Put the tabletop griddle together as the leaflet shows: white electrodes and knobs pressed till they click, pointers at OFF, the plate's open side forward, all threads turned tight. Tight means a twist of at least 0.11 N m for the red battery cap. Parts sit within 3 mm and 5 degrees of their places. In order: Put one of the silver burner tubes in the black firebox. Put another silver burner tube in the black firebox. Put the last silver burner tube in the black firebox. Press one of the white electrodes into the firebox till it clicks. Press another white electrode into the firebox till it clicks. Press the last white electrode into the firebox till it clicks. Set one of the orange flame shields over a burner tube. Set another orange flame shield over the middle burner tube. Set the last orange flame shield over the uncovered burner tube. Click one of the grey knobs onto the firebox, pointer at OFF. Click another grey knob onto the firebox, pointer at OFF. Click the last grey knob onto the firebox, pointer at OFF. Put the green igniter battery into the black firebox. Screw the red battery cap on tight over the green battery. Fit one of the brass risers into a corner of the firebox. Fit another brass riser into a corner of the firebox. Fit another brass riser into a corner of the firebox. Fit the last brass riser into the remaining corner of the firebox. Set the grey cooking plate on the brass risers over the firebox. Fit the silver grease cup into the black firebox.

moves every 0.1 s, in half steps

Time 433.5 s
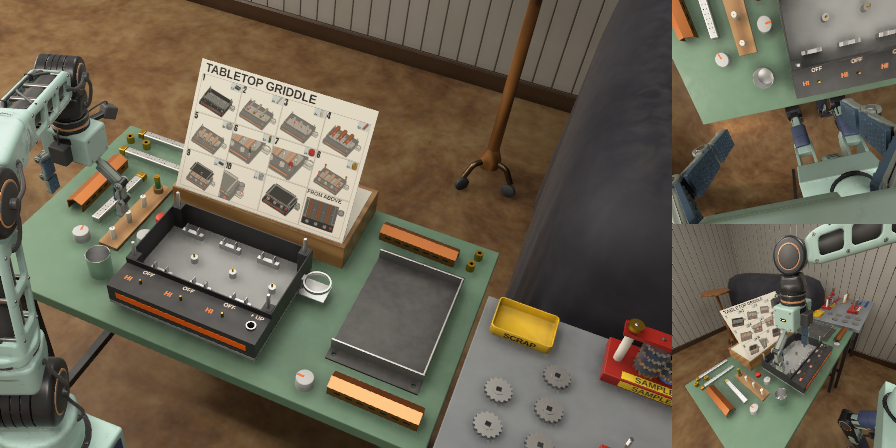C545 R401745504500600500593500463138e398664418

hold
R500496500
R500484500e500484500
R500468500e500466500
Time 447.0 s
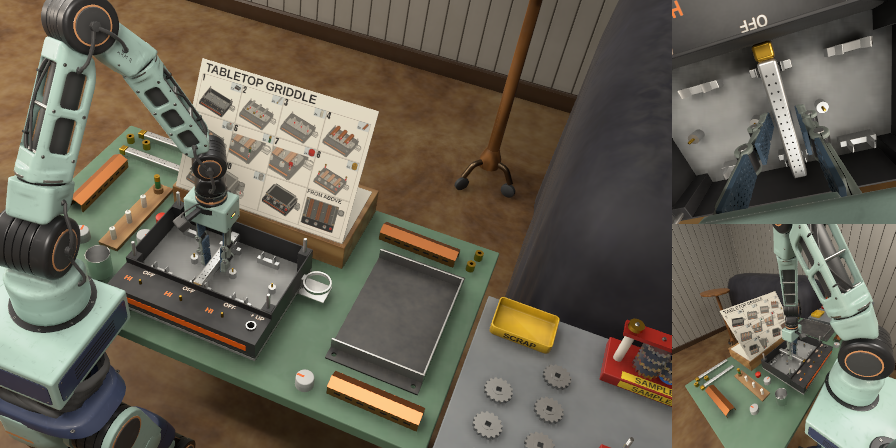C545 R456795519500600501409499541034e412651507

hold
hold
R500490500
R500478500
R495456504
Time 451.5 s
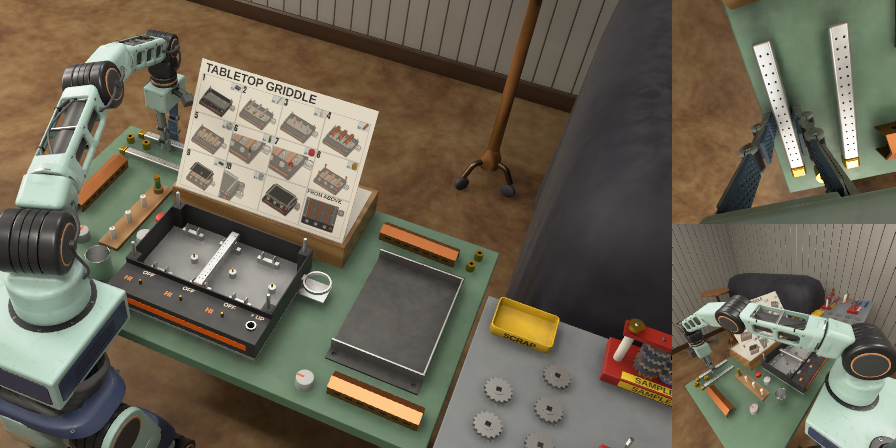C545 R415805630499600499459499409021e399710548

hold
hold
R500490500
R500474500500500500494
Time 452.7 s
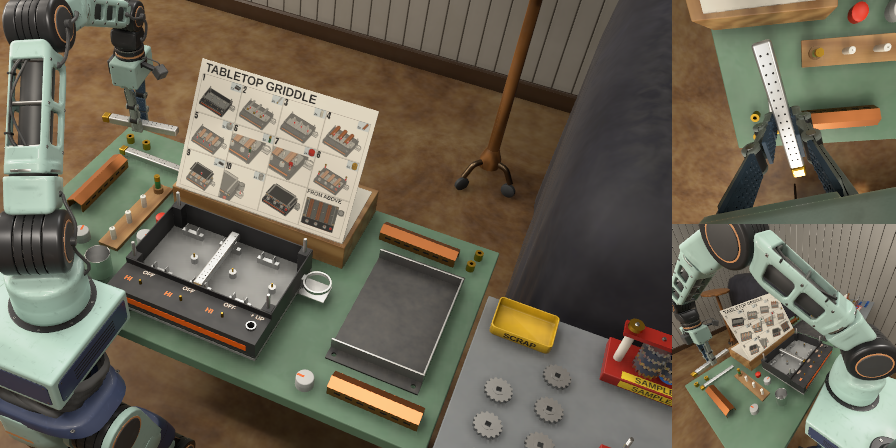C545 R402770603500600501479501402021e388666527

R461470376496470501500
R467488374496468501500
R475498372497466500500
R485500374497466500500
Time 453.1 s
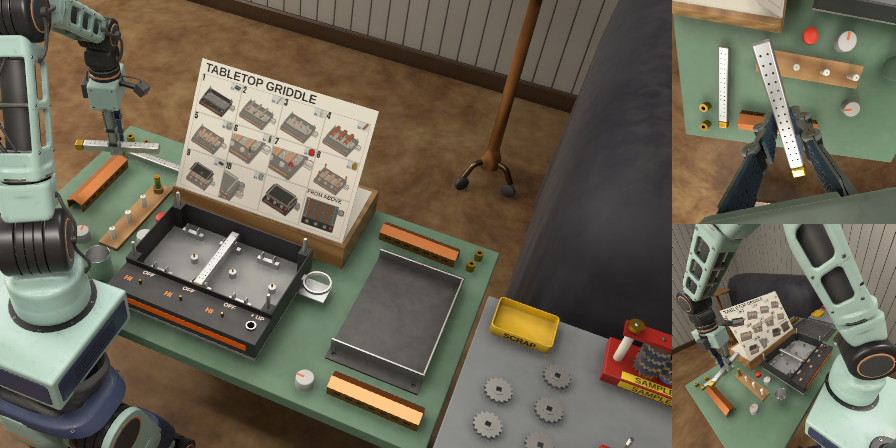C545 R396768575500600501503501400021e387649507

R498500371497464500500
R512498372497460500500
R530498378497460500500
R545500383497460500500
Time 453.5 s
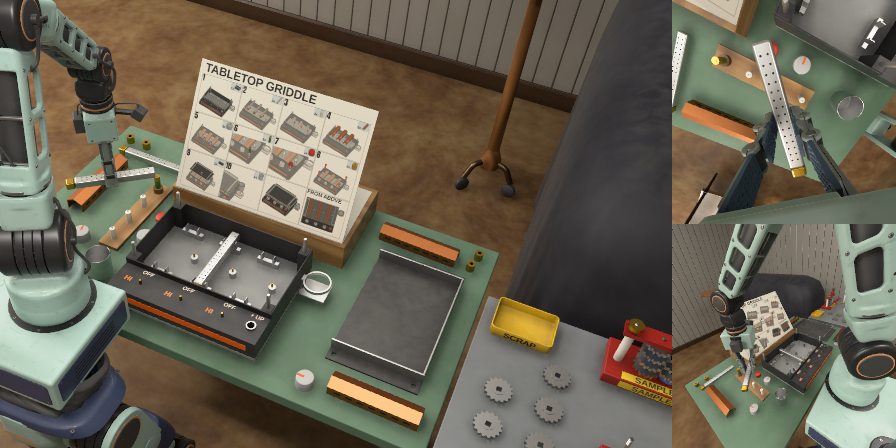C545 R399768548500600500532501405021e391639487

R564500390497458500500
R579498399497458500500
R595498411497460500500
R606500421497462500500
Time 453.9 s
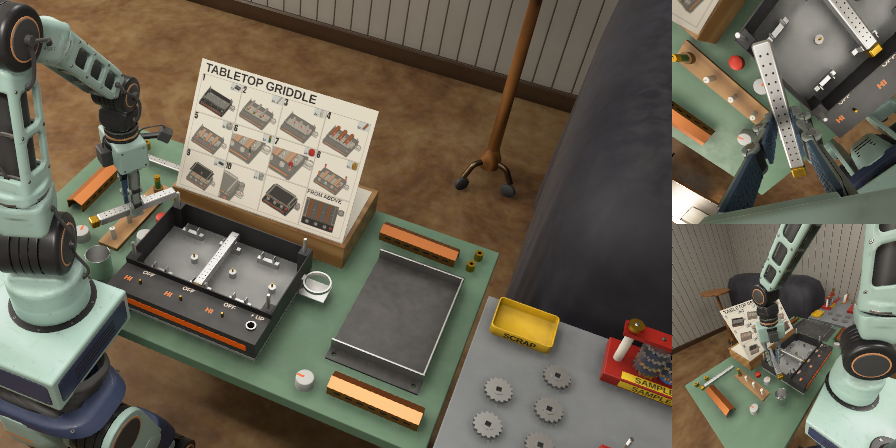C545 R416768527498600500559501419021e395636470

R613500433499464498500
R620500443497466497500
R626500454497468497500
R630500461497470497500
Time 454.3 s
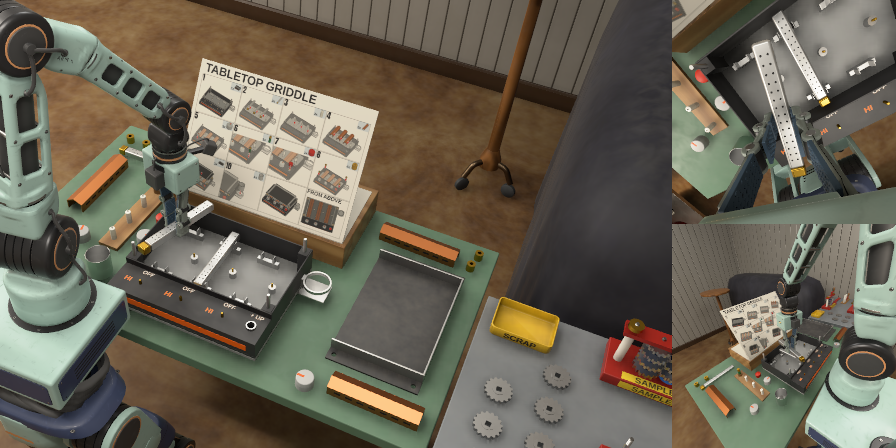C545 R441768516498600500578502437021e399636470

R633502466497470497500
R630508471499472498500e544518568
R622522478499476498500
R608536485500480497500
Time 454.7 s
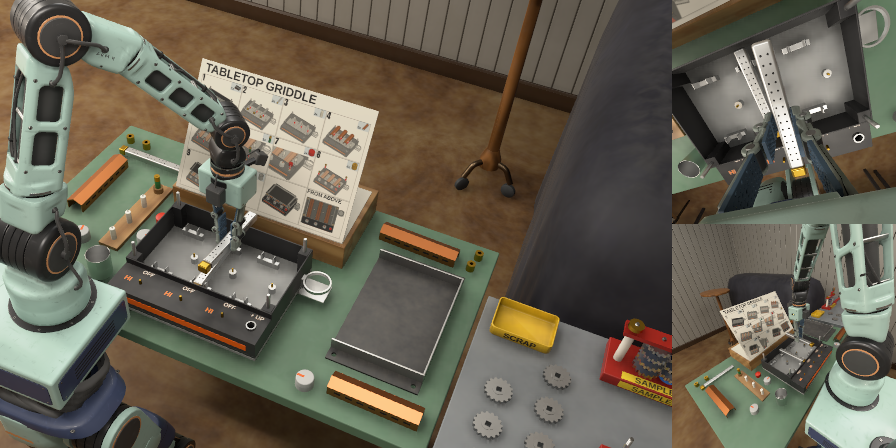C545 R467771510498600500588502453021e409640483

R583546490500486497500
R557548493500490497500
R531540497
R513524500500498497500
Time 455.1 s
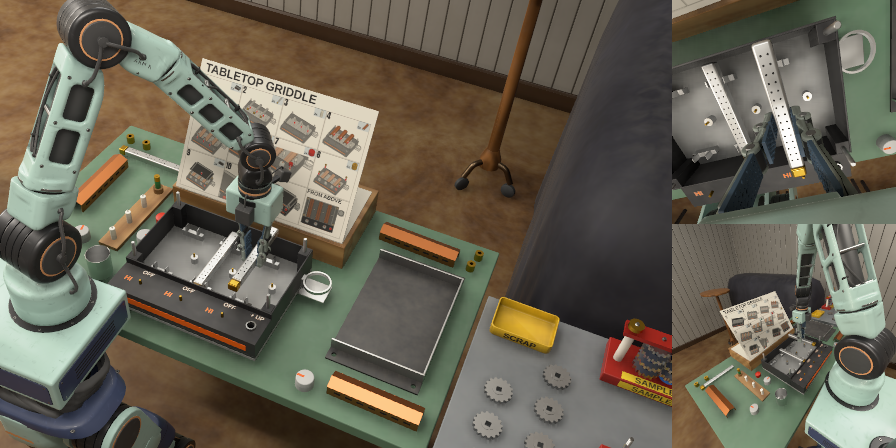C545 R478780509499600500591501459021e421646492

R504510499
hold
R500500500
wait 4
R500500500
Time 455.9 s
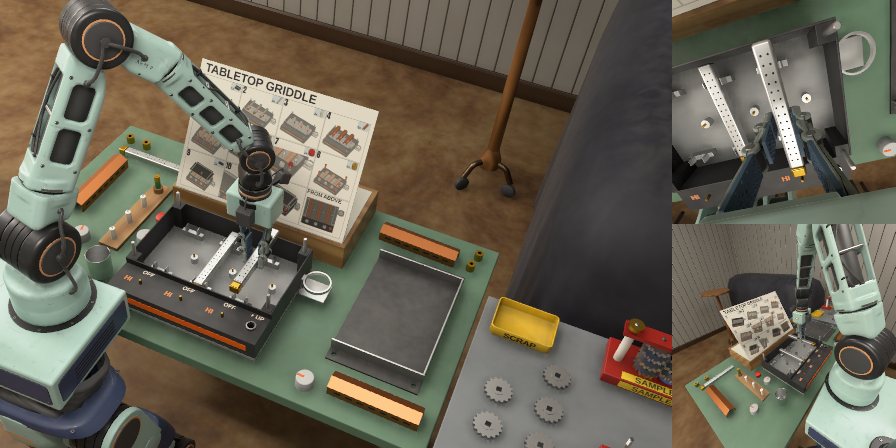C545 R478781509499600500591501459021e421647493

R500504500
R498510501498500501500
R497516500
R497524500
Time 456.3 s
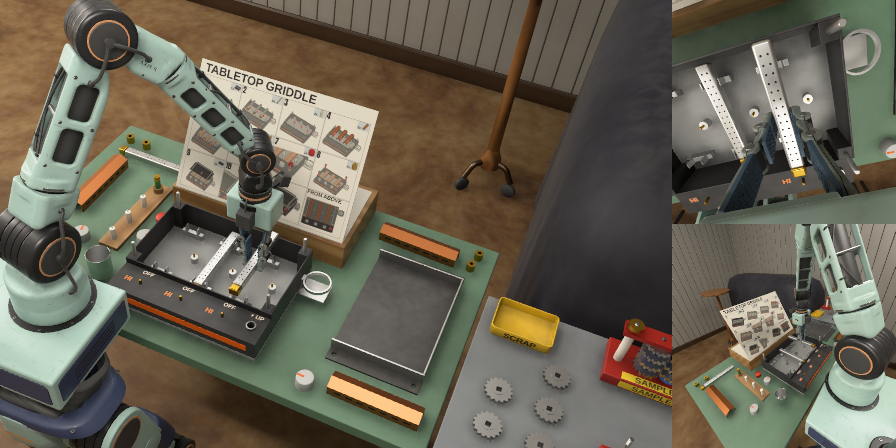C545 R478784509499600499591501459021e423648494

R499532498
R500536500
R500536500
R499532498
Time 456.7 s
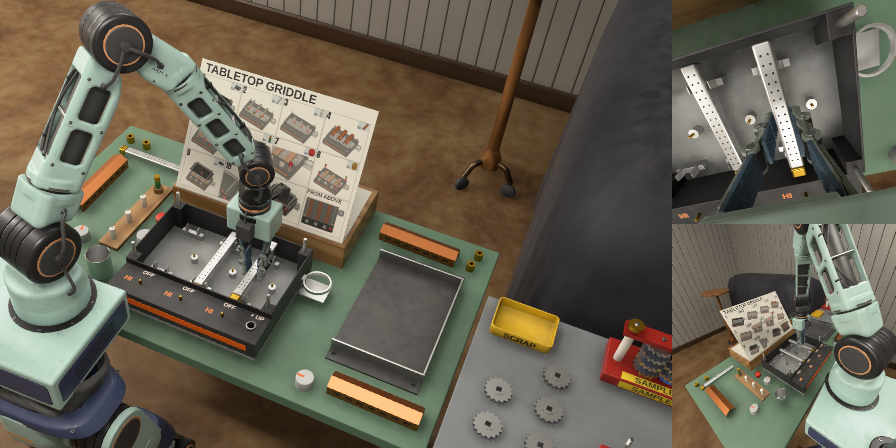C545 R478792509499600499591501459021e427651498

R500526500
R500516500
R500510500
hold
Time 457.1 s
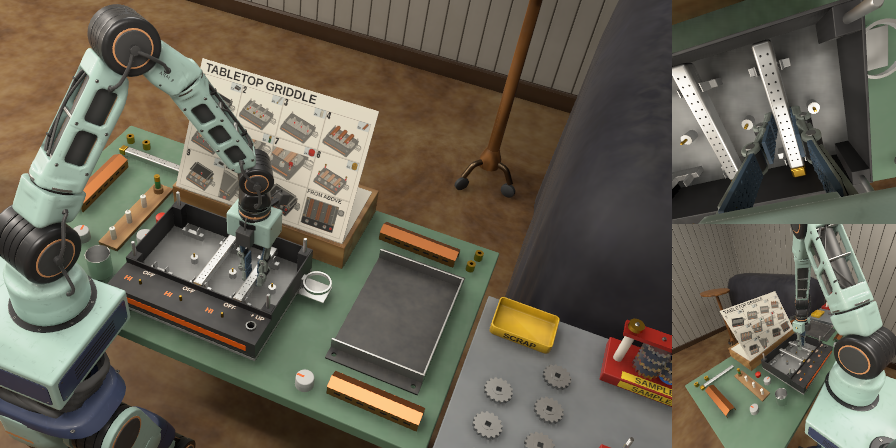C545 R478795509499600499591501459021e430653499

hold
hold
R501500502500500500513
hold
R500500500
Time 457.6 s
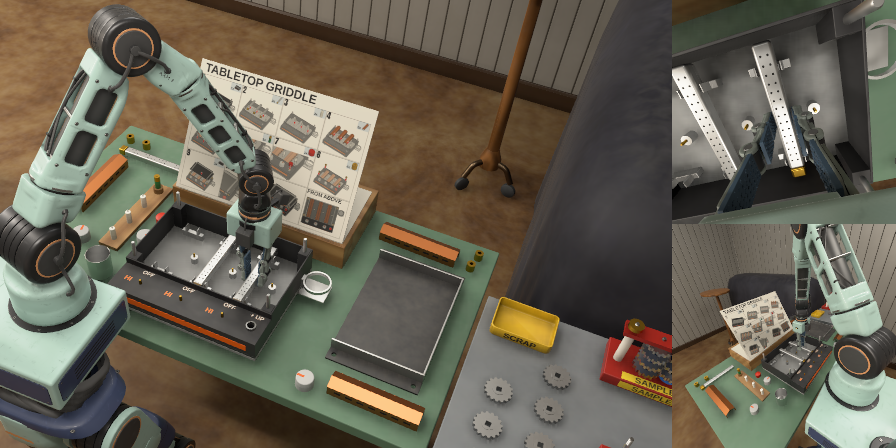C545 R478795509499600499591501459030e430653499

hold
hold
hold
R500490500
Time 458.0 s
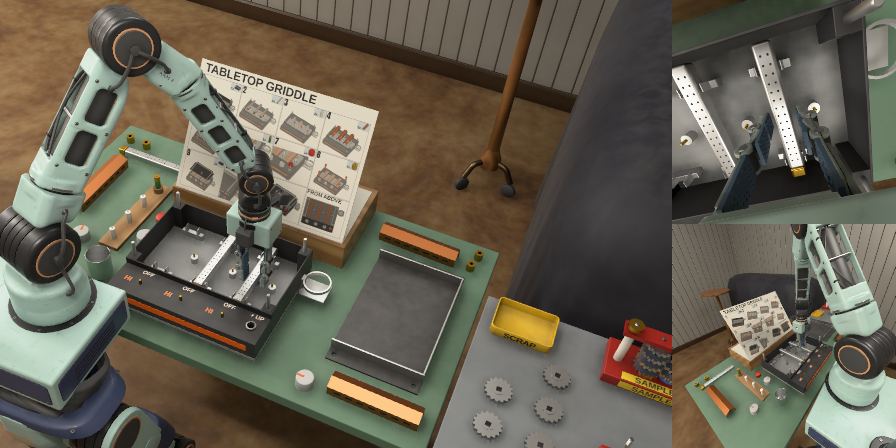C545 R478795509499600499591501459034e430653499

R498478501
R494456502500502500500
R490436506500504500500
R475424516500510500500
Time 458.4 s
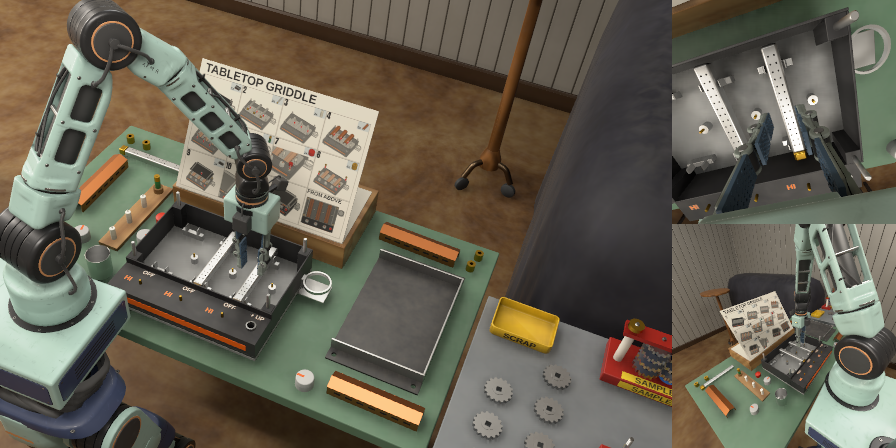C545 R476784510499600500590501457034e424649495

R457420526498516501510
R437428540498524501500
R423444552500532500500
R412466564500538500500
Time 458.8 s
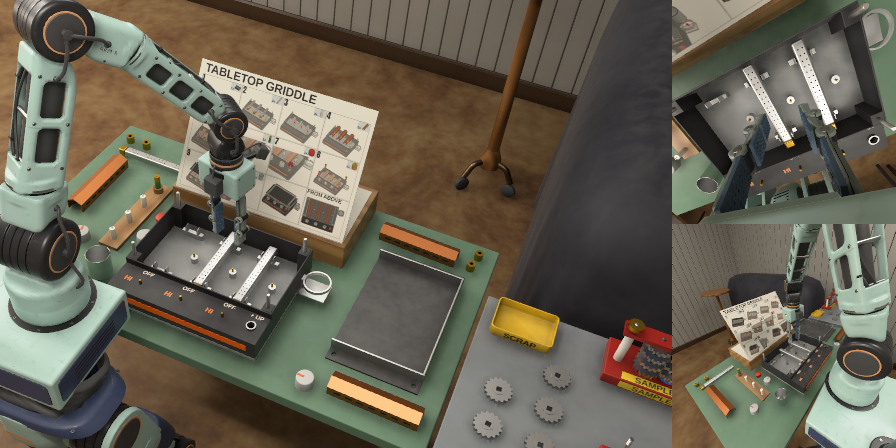C545 R462770519499600500580500440044e409641488

R407482573498540501500
R408494578498540501500
R414500581501542502500
R416502584501544502500
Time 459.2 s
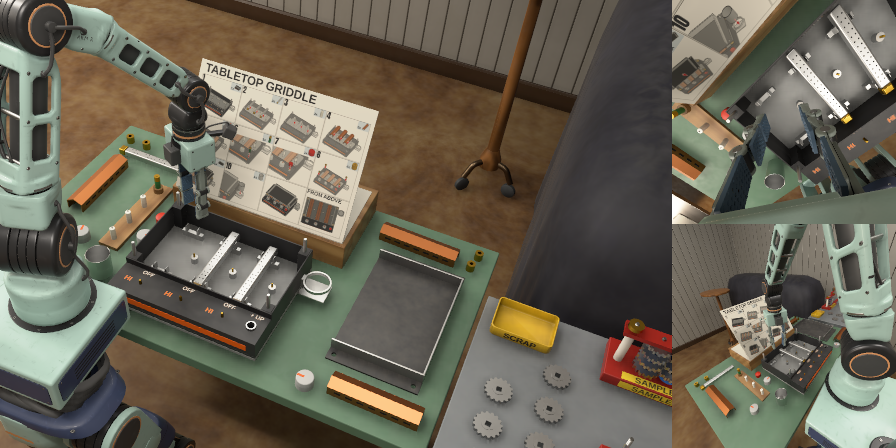C545 R442769536499600499558500418044e400640488

R420500588501544502500e464512538
R427500593501542502500
R432500597503542500500
R436502598503542500500
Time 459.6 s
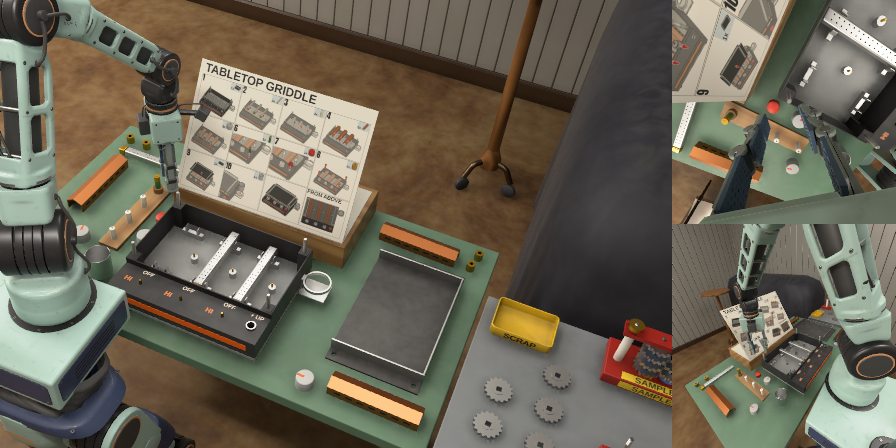C545 R427769556499600499530499404044e392644498

R439502601501542502500
R443510606501544502500
R450520608502542499500
R457536610502542499500
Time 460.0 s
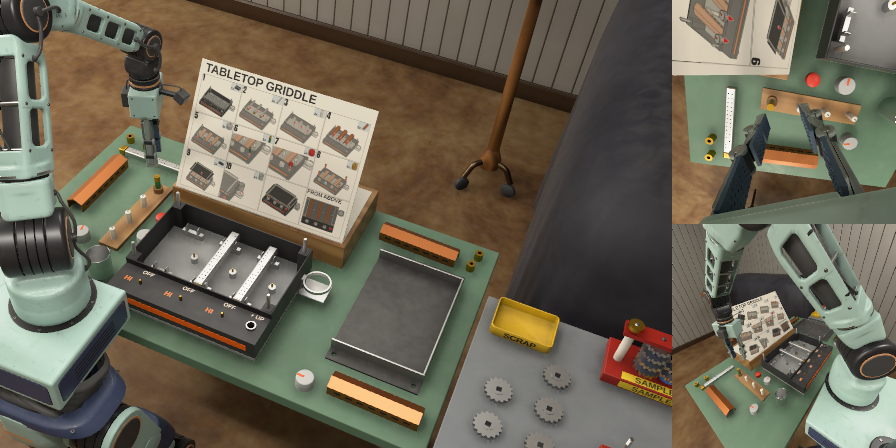C545 R415772579500600499498499400044e384653512

R461552612503542500500
R468566611503540500500
R473572607503536500500
R480566591503530500500
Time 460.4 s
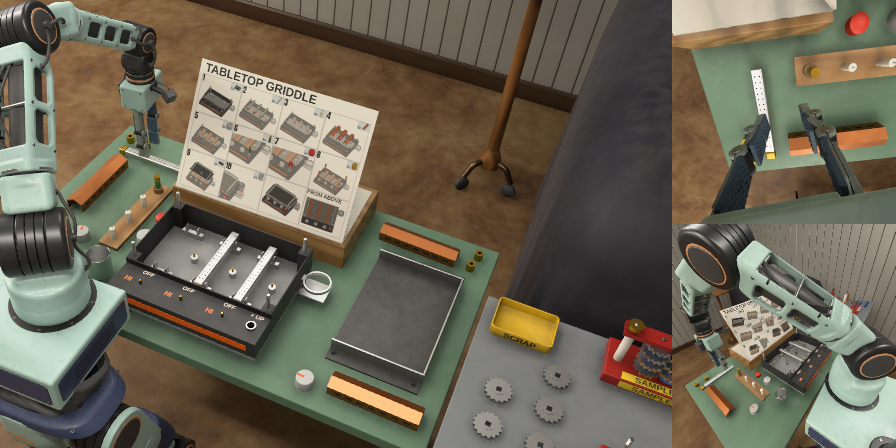C545 R408785603500600498470498405044e379672531

R487554571503524500500
R494536549503518500500
R499522530503510500500
R503508513503504500500
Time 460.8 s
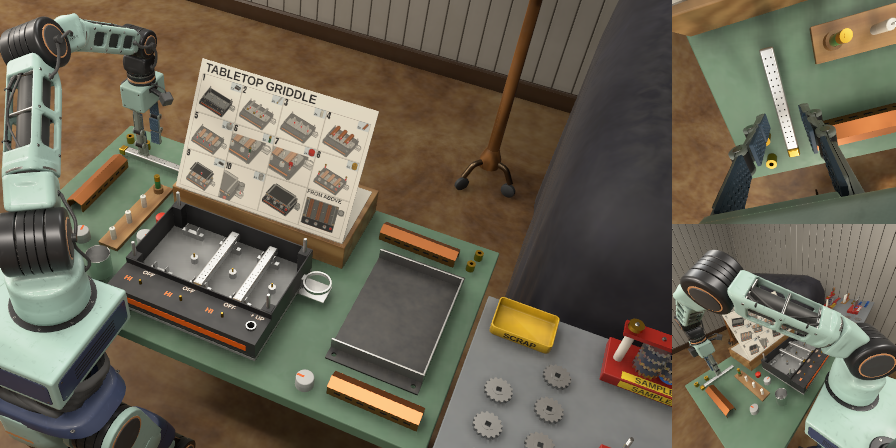C545 R406792612500600499460499409044e379684539

R503502503
hold
R500500500
hold
R500504500
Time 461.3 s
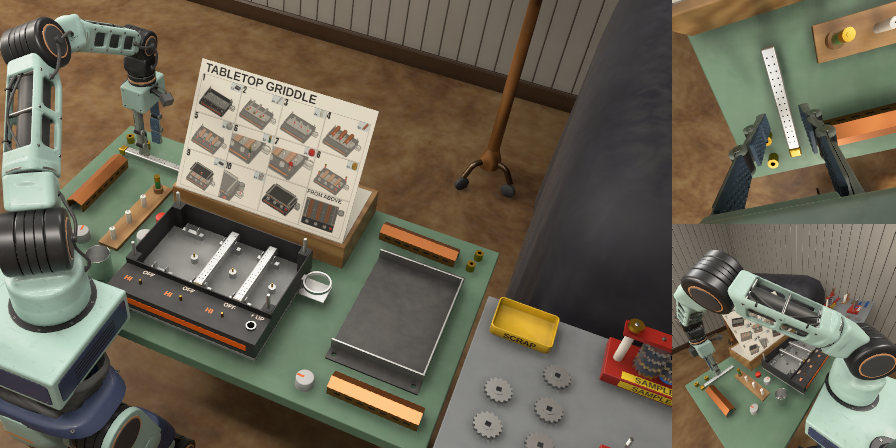C545 R407792612500600500460499409044e380684539

R500508500
R500516500500502500500
R501524502
R500534503
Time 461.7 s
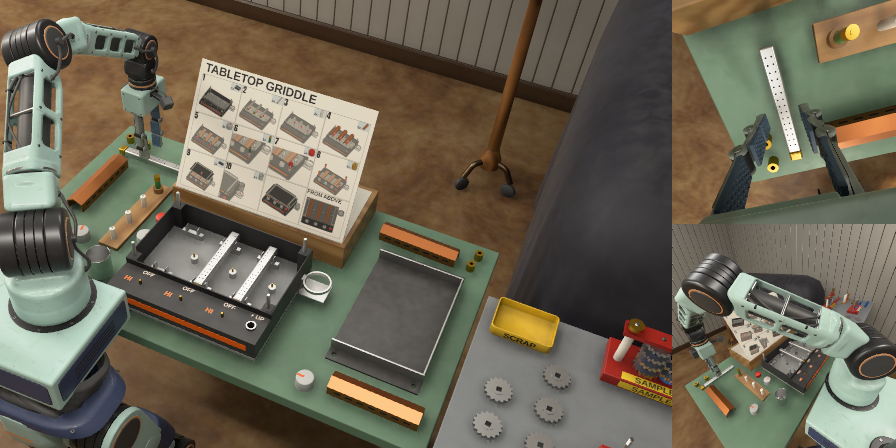C545 R407796612500600499459499409044e380686540

R498538501
R498534501
R500528500500502500473
R500518500
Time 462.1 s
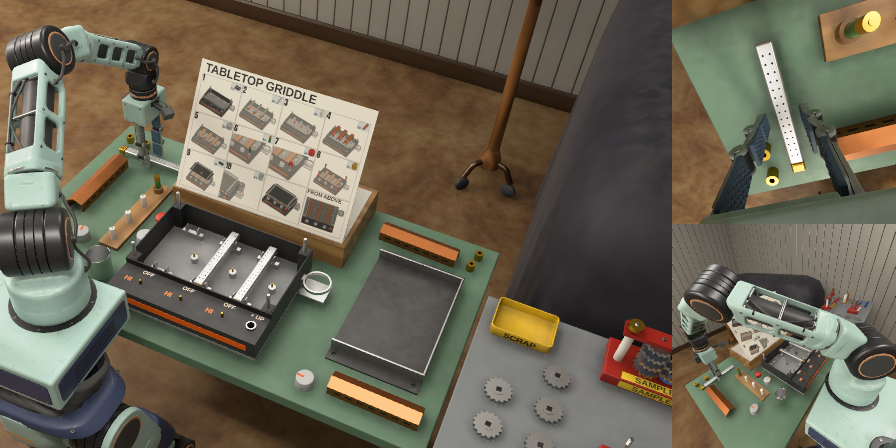C545 R406803613500600499458499409044e380690542

R500512500
hold
R500502500
hold
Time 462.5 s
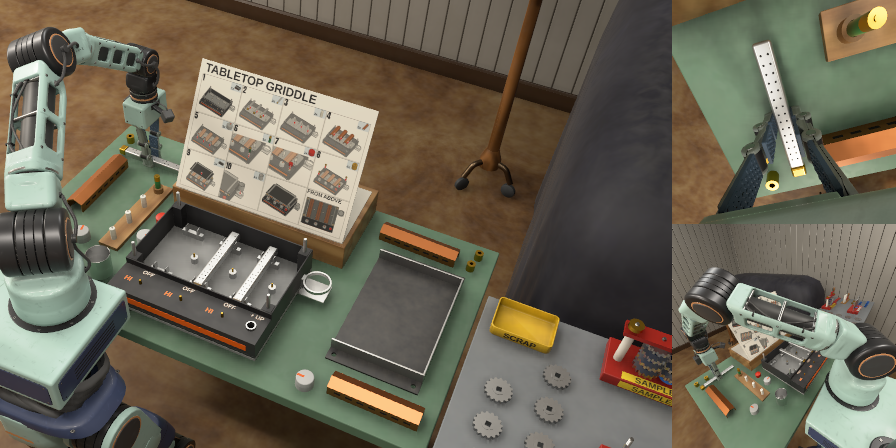C545 R406804613500600499458499409021e380691542

hold
R500492500500500500494
R502478499
R500452500
R499432498500498500500
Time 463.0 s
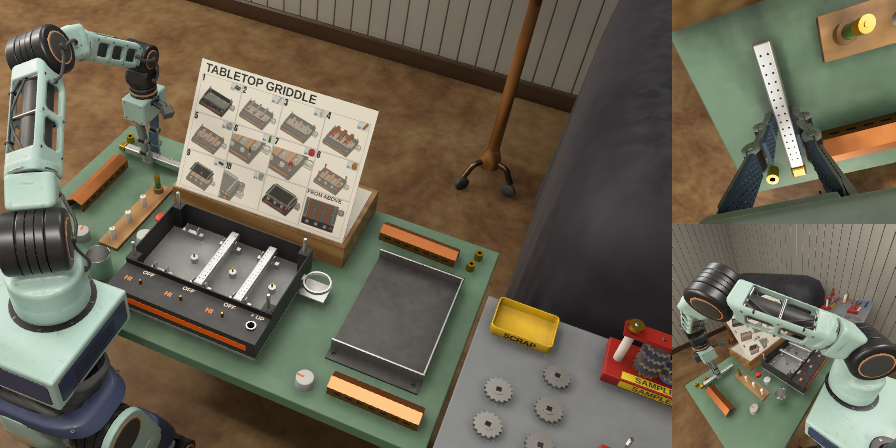C545 R406800612500600499458499409021e380688541

R498418491500492500500e489454475
R496412480500484500500
R490410464500472500500
R489408447500460500500
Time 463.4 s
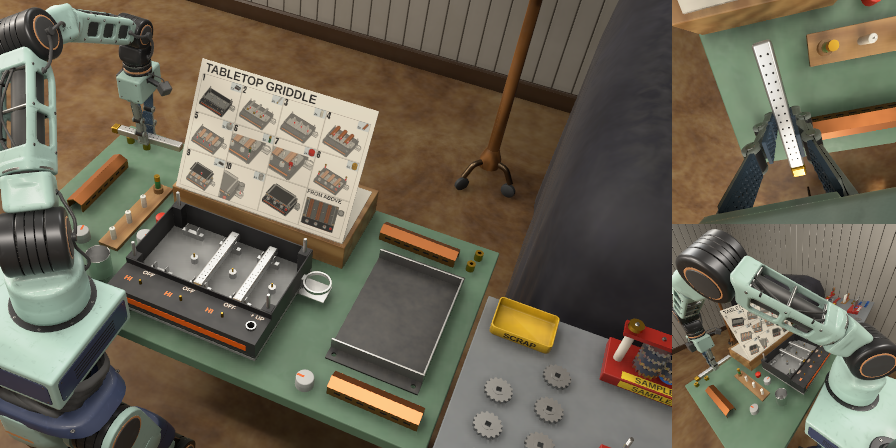C545 R405781608500600500469500405021e378675533

R486410428498446501500
R489416413497436500500
R492434404497434500500
R497452400497432500500
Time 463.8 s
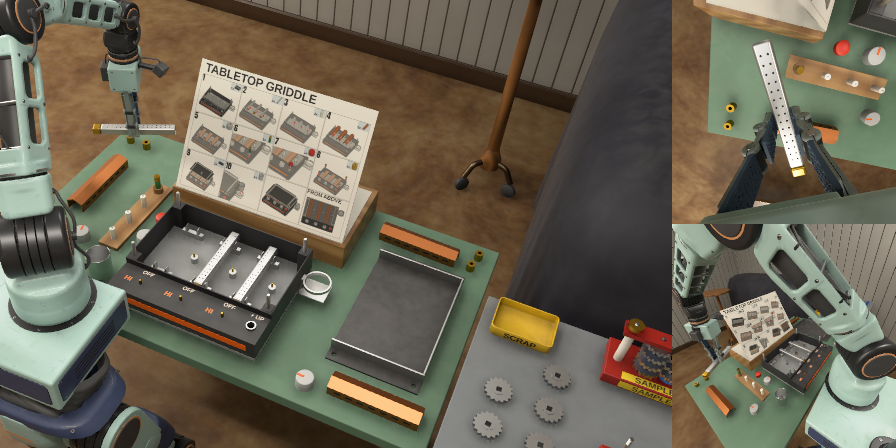C545 R403764590499600501513501401021e379656515

R506474398497434500500
R514490396497434500500
R525498393497436500500
R535498392497440500500
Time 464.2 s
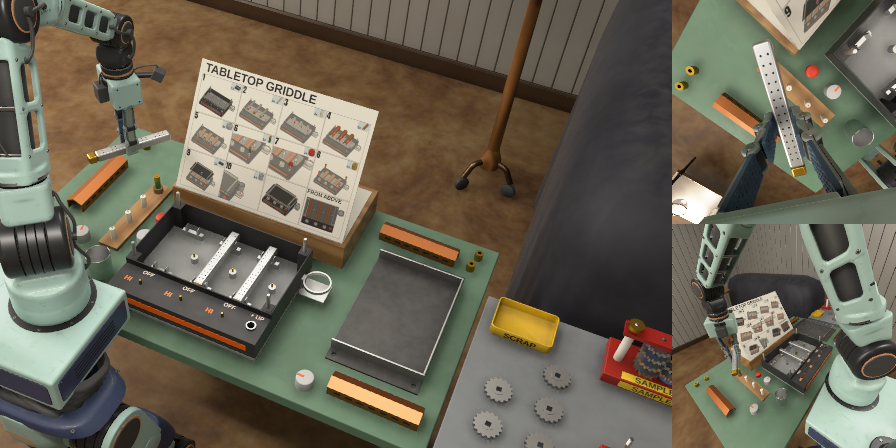C545 R406761568500600500558500419021e386644497

R544498392498446501500
R556500395498452501500
R566502402497460500500
R575508405499466498500
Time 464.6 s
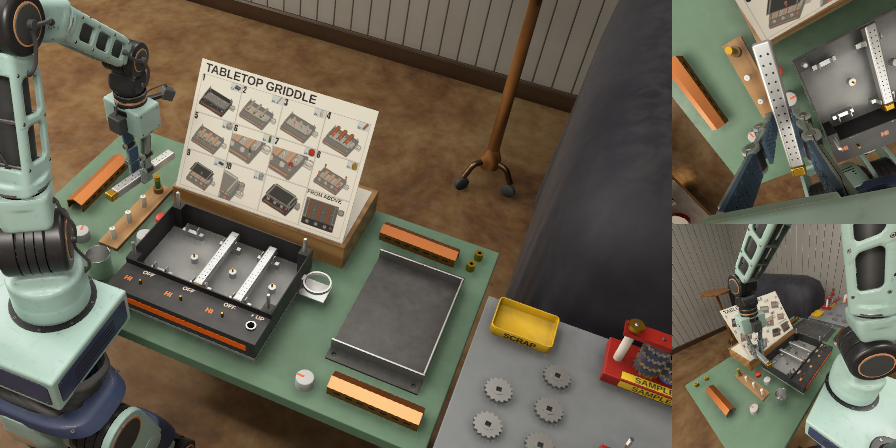C545 R417761545499600500584501445021e393638481

R574520417499476498500
R568534432499482498500
R556552452497488500500
R541562468497494500500
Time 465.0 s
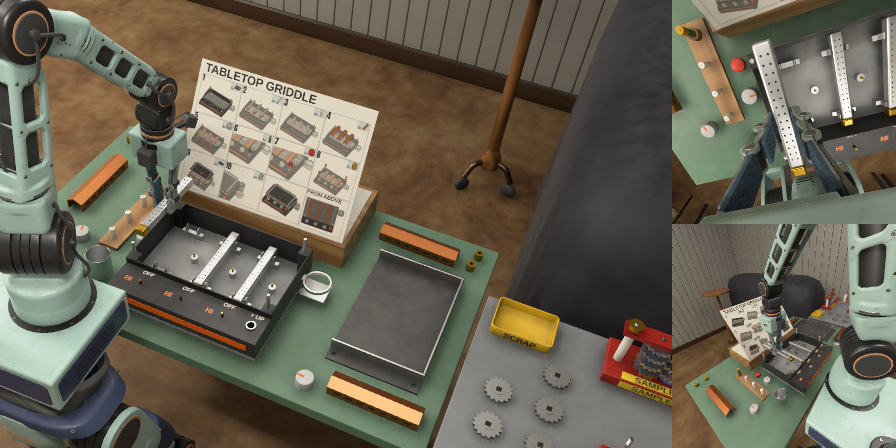C545 R431769530498600500591502458021e397637479

R524560482
R511552491500500497500e503516550
R503536497
R500522500
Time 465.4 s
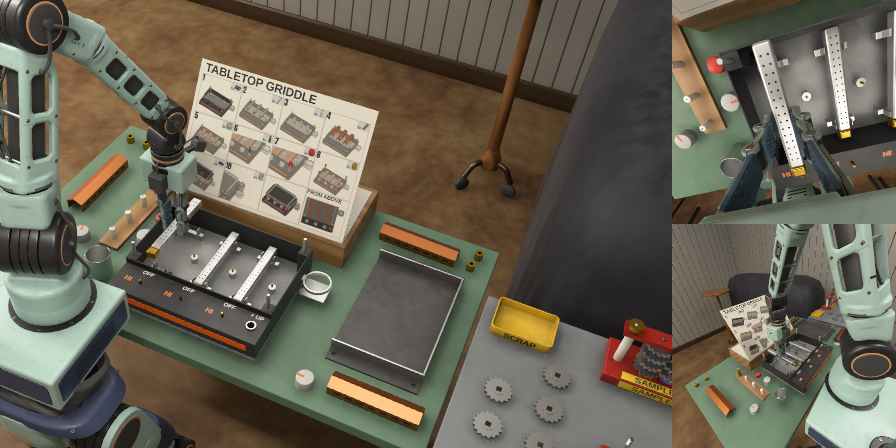C545 R434780528499600499591501459021e398641490

hold
hold
hold
hold
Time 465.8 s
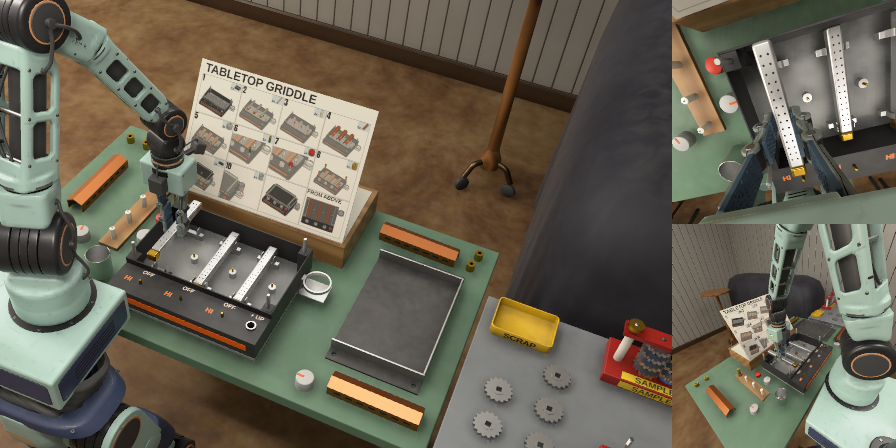C545 R434781528499600500591501459021e399641491

R500502500
R500508500
R500514500
R500520500
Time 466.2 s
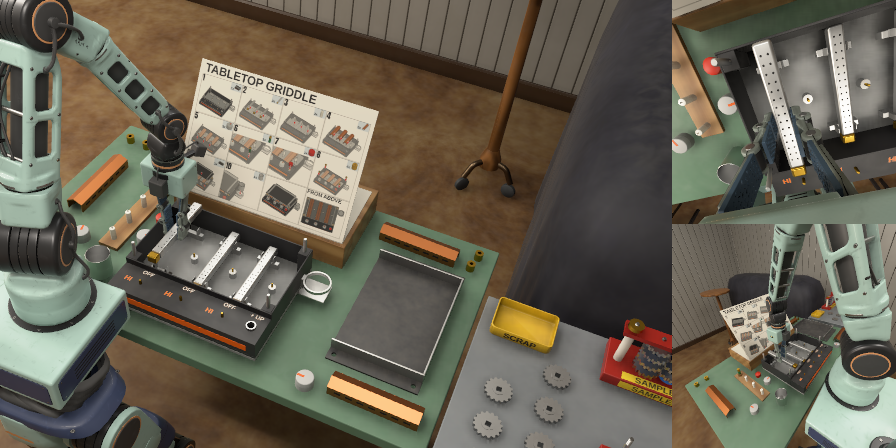C545 R434783528499600500591501459021e399642492

R499526498
R499532498
R500534500
R500532500
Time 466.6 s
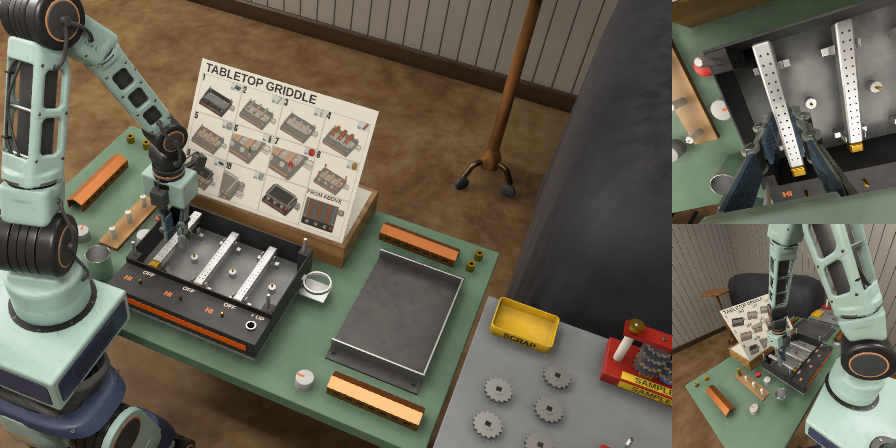C545 R434790528499600499591500459021e401644498

R500528500
R499522498
R500516500
R500508500
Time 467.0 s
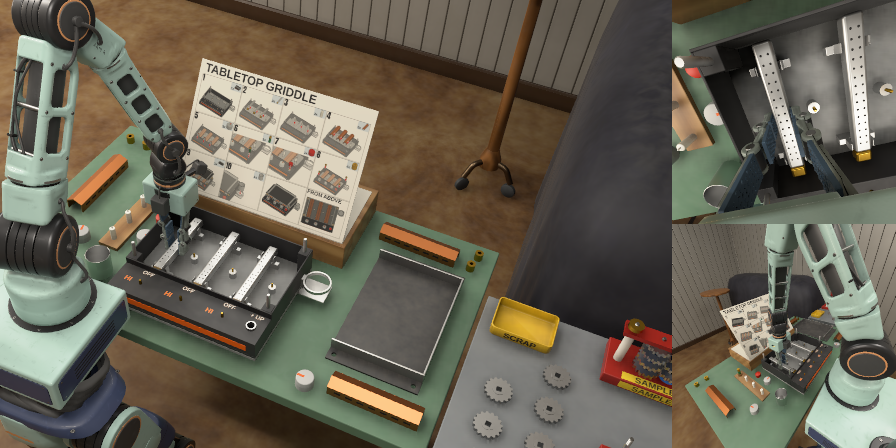C545 R434795528499600499591500459021e404647503

R500504500
hold
hold
R500500500498500501513
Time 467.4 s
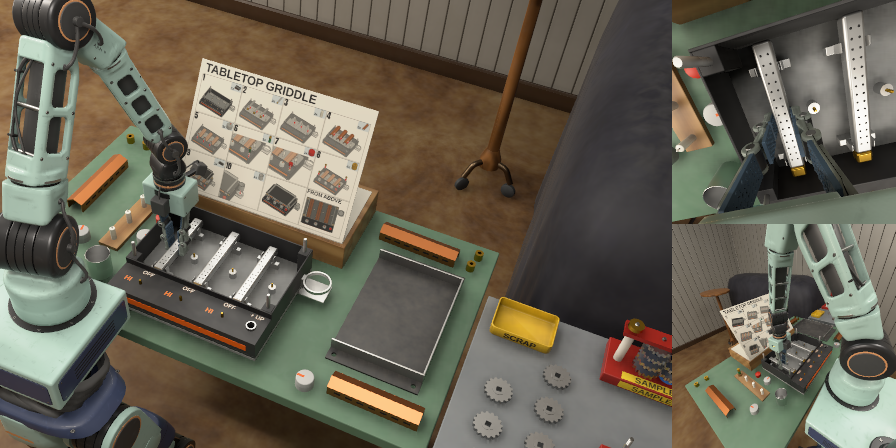C545 R434795528499600500591500459021e404647503

hold
hold
hold
hold
hold
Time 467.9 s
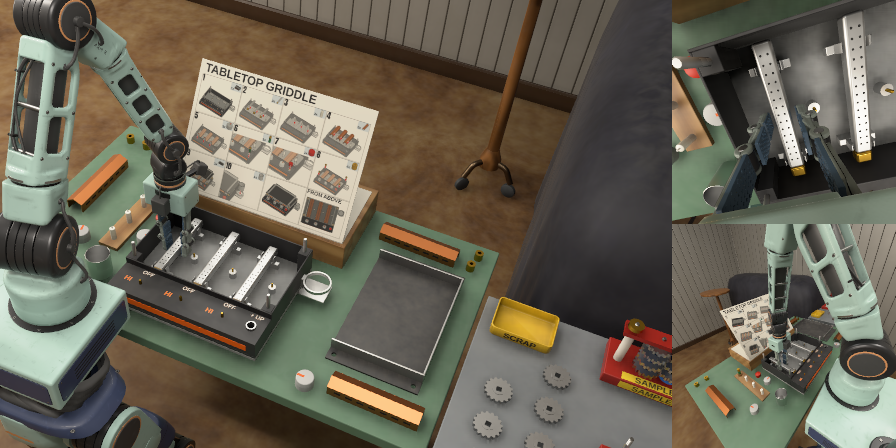C545 R434795528499600499591501459034e404647503

R500490500
R500474500
R498450501
R492432506
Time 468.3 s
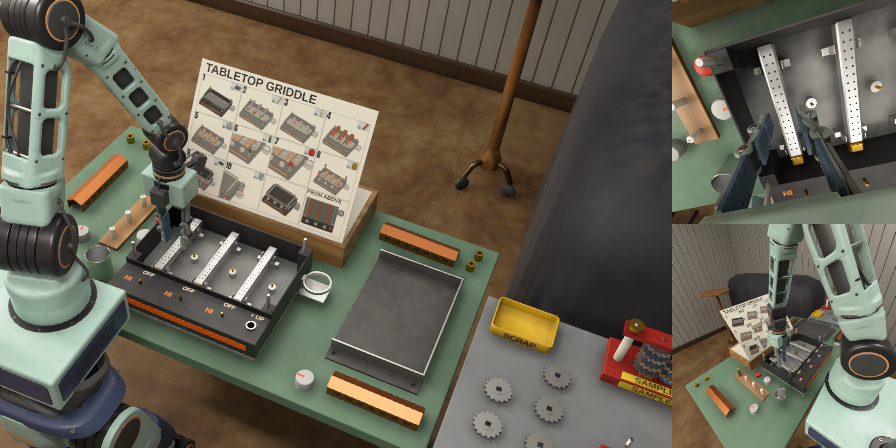C545 R434787528499600499591501459034e401644498

R479424518
R465430533
R445450552
R428478566
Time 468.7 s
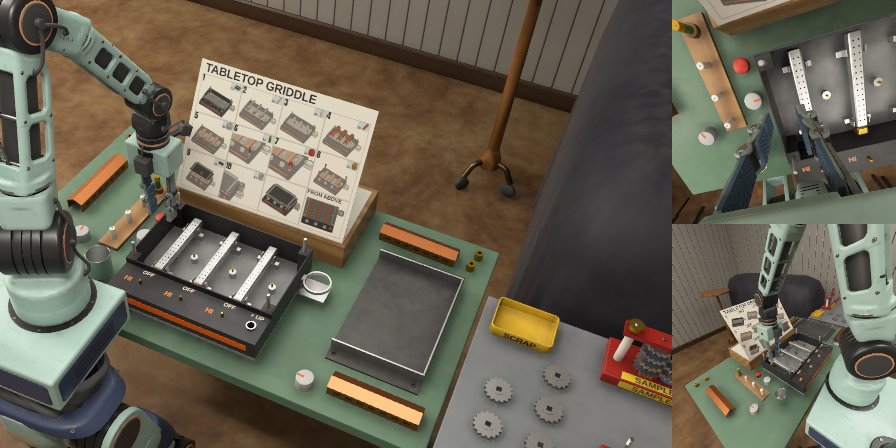C545 R425774536499600499591501459034e395640487

R414506578
R411528581
R420542573e459530566
R436548557503500500500
